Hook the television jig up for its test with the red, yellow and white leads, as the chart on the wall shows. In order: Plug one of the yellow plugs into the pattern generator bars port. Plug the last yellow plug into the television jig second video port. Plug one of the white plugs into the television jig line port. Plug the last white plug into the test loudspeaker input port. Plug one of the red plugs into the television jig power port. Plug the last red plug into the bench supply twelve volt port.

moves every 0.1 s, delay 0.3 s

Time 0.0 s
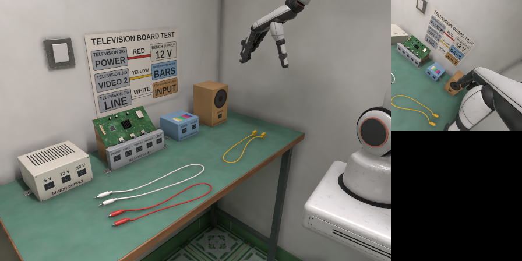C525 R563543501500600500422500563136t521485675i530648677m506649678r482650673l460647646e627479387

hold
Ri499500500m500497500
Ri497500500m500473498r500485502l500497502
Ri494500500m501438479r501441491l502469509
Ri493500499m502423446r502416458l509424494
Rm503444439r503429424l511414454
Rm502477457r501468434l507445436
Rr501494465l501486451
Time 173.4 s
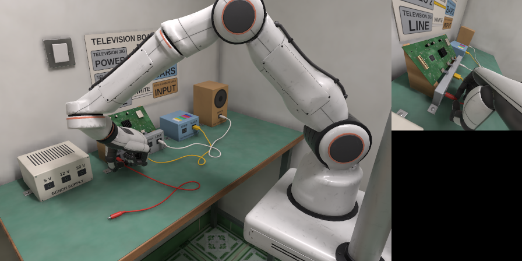C525 R443618439481597518570500572000t524553655i526578657m509562605r486557594l469556584e523502395

Rt503517491i504482490r500500496
Rm500500495r500500496l501501496
R501498500t502516492m500500495r500500496l501501497
Rt502514494i503486493r500500496l501501497
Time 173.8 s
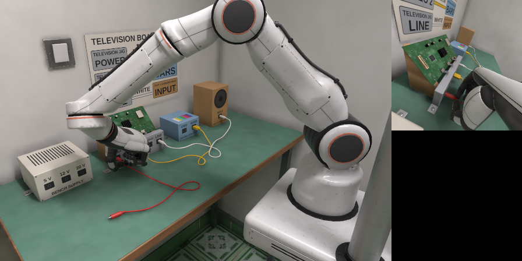C525 R443618439481597518570500572000t524555654i527576656m509561603r486557592l470556583e523502395

Rt501509496i502490496m500500496r500501496l500501497
Rt501506497i501493497m500500496r500501496l500500497
Rt501507497m500500496r499501496l500501497
Rm500500496r499501496l500501497
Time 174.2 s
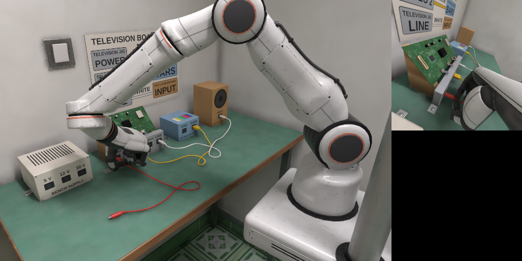C525 R443617439481596518570500572000t524555654i527575656m509561597r486557587l470557578e523502395

Rm500501497l500501497
R500499501
R499499502m500502498r500502498l500501499
R498499503t501509496i501492496
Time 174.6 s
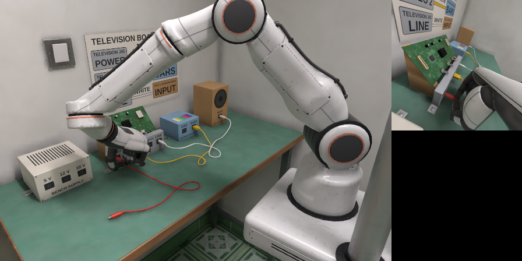C525 R443617439481596518570500572000t524554654i526575656m509561593r486558583l470558575e523502395

R497498504t502510495i502490495r500502499
R496498505t502512495i502488494
R496499506t503514494i503487493
Rt503515493i503485492
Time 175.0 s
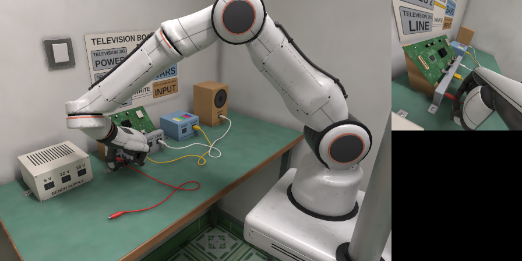C525 R443618439481597518570500571000t524554654i526576656m509563589r486560580l469560572e523502395

R497499504t503516491i503484490
R496498503t504516492
R496498502t504516492
R497496502
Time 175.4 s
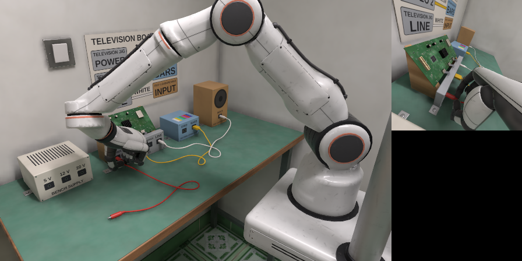C525 R442618440482597519570500571000t523555654i528576657m509564589r486561579l469560572e522503395

R497496503
R498496503
hold
hold
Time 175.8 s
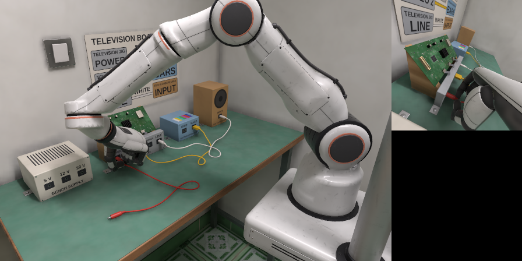C525 R442618440481596519570500571000t522556653i527576656m509564589r486561579l469560572e522503395

R497497503
hold
Rt504513494i502486492m500500501r499500501l501499501
Rt503504497i500496496m500499507r500499502l501498505
Rt502493501i499508499m500498508r500498507l501497509
Rt502489502i498512500m499499509r500497512l501497510
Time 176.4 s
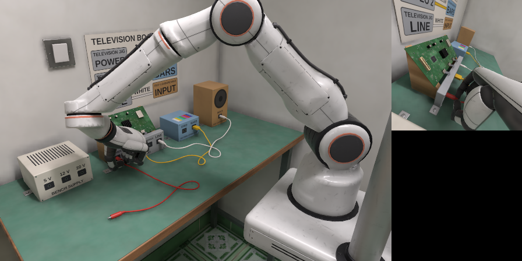C525 R442617440481596519570500571000t522556653i527576656m509564589r486561579l469560572e522503395

Rt502489502i498512500
Rt501494501i499507501r500499506
Ri500501500m500500503r500500503l500500501
Rt500501499m500500503
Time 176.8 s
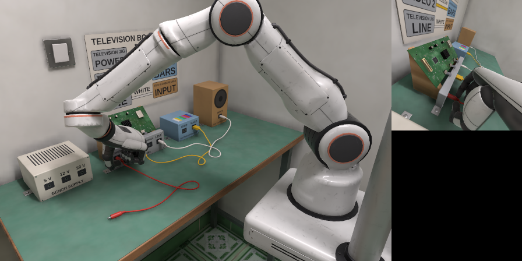C525 R441617441481596519570500572004t524548655i525585656m509562598r486557590l470556582e522503395

Rm500500503r500500501
Rt500501500m500500503
Rm500500503
hold
hold
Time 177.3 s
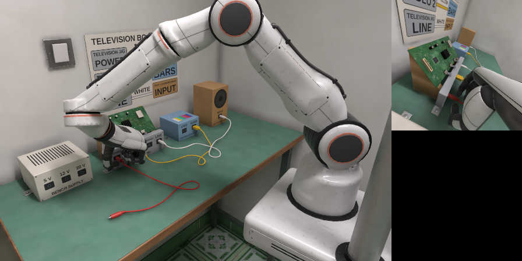C525 R441617441481597518570500572009t525545654i525589656m509562603r486557594l469556584e522503396

R503495497
R506491494
R507487492
R507486491
R509485487
R512487484
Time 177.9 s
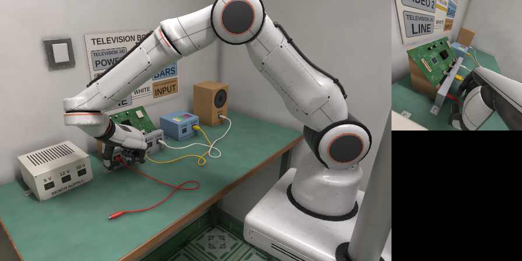C525 R442616440481596518570500572009t525545655i525589656m509562605r486557594l469556584e523502395

R509492488
R504497496
hold
hold
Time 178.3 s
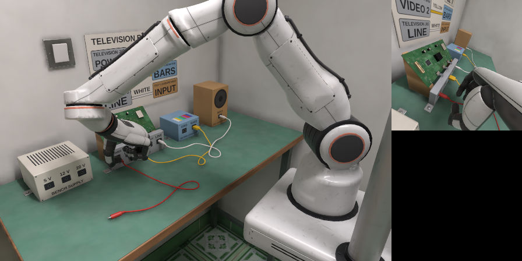C525 R445610435481596518570500572009t525545655i525589656m509562605r486557594l469556584e528498392

hold
R502495496500496500500
R503491490500491501500
R505493485500486501500
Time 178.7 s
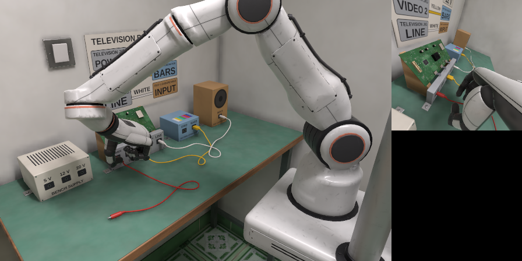C525 R447609433481596518570500572009t525545655i525589656m509562605r486557594l469556584e528497392

R506498482500483500500
R506501480500482500500
R506501480500482500500
R506501480500482500500
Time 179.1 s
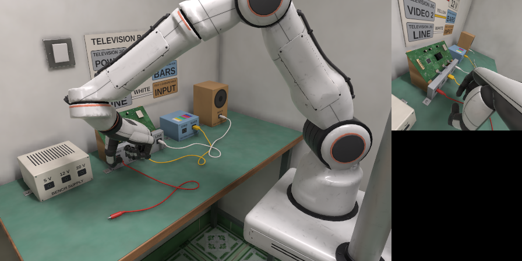C525 R447607429479596516560500580009t525545655i525589656m509562605r486557594l469556584e534493390

R506500481500481500500
R506500480500481500500
R506500480499482500500
R506500480499482500500
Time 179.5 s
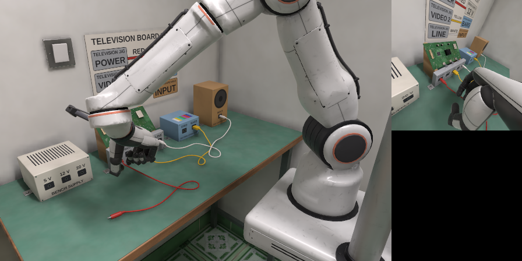C525 R449608421476596511539500592009t525545655i525589656m509562605r486557594l469556584e542488388

R506500481500482500500
R505500481500482500500
R505500480499482500500
R506502480499481500500
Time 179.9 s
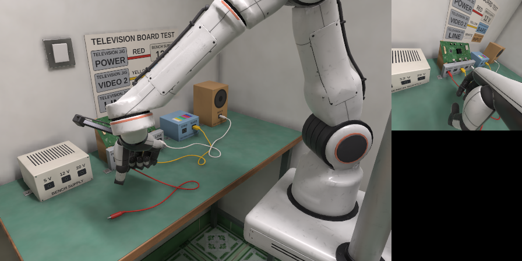C525 R451609411474596503508500600009t525545655i525589656m509562605r486557594l469556584e551484386

R505502480500481501500
R505503480499481501500
R505505481499482500500
R504507482500483500500
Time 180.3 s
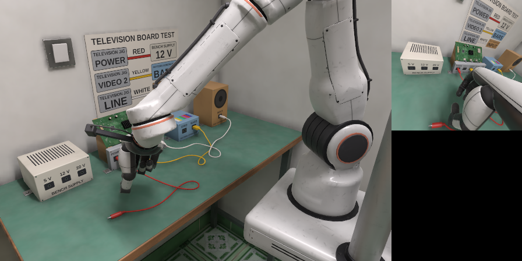C525 R453609402474597496480499598009t525545655i525589656m509562605r486557594l469556584e558482386

R504508483500484500500
R504510487499488500500
R503510491499492500500
R502507496499495500500
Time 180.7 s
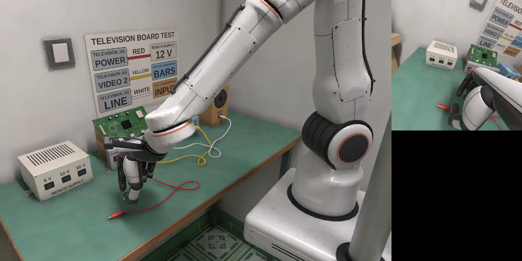C525 R455612393476597489454499589009t525545655i525589656m509562605r486557594l469556584e563481387

R501502499
hold
hold
hold
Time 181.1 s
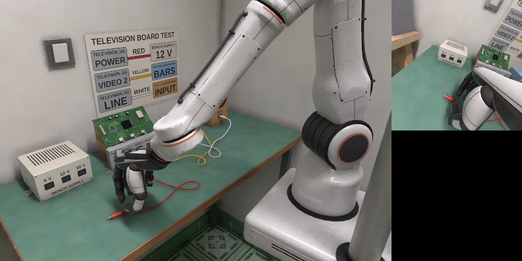C525 R456616388479597486442499581009t525545655i525589656m509562605r486557594l469556584e563481387

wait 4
R500499502
hold
hold
hold
R494502501500501501500
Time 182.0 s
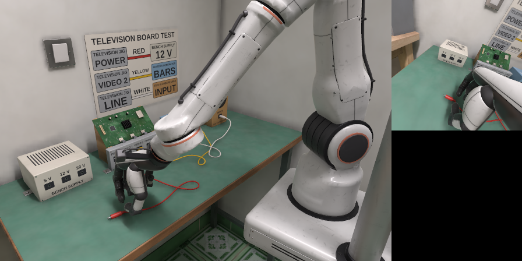C525 R456616388479597485442500581009t525545655i525589656m509562605r486557594l469556584e563481387

R487506502
R486510502500501500500
R489512502
R494513501
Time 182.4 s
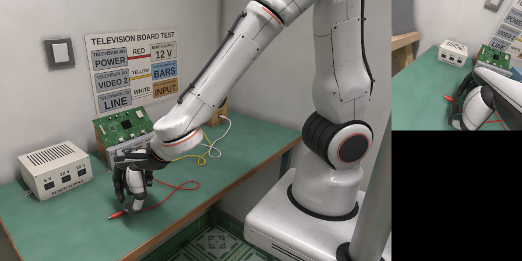C525 R455617388478596485442499582009t525545655i525589656m509562605r486557594l469556584e561481387

R499513501
R501510500
R501507500
R501503500
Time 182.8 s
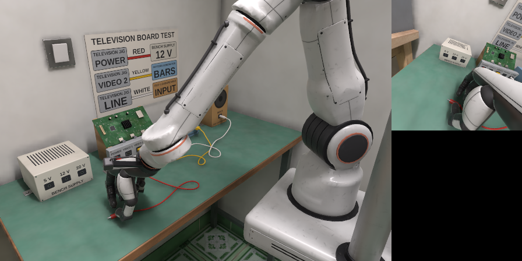C525 R450622389479597485443500582009t525545655i525589656m509562605r486557594l469556584e553484385

R501502501
Rt500501500i500499500r500500499
Rt500503499i500496499m500500497r500501497l501500498
Rt500504498m500500495r500500496l501501496
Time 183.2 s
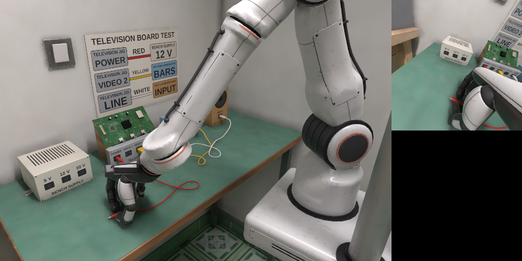C525 R449625389478596485443499582008t525546654i525589656m509562605r486557594l469556584e551485385

Rt500504499r500500496
Ri501497499m500500495r500500496l501501496
Ri500498500m500500496r500500496l501501497
Rm500500496r500501496l501501497
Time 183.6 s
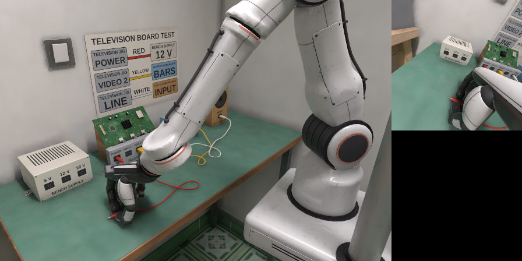C525 R449625389478596485443499582004t525548653i525586655m509562601r486557591l470556581e550485385

Rt500502500i500499500m500500496r500501496l500501497
Ri500498500m500500496r500501496l500501497
Rm500500496r500501496l500501497
Rt499502500m500501497r499501497l500501497
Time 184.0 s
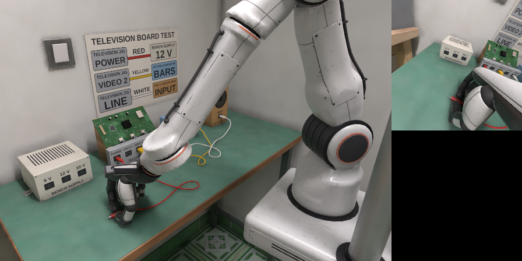C525 R450625389478596485443499582002t525550653i526583655m509562596r486558586l470558577e550485385

Ri500499500m500502498r499502498
Rt499502501i500499500
Rm500501499r500502499
Rt500503500i500498500
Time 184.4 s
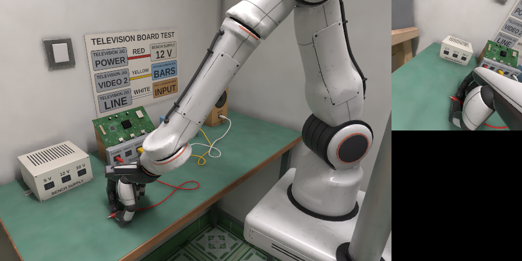C525 R450625389478596485443499582000t525551653i526582655m509562591r486559582l470559574e550485385

hold
hold
Ri500498499
Rt500503500
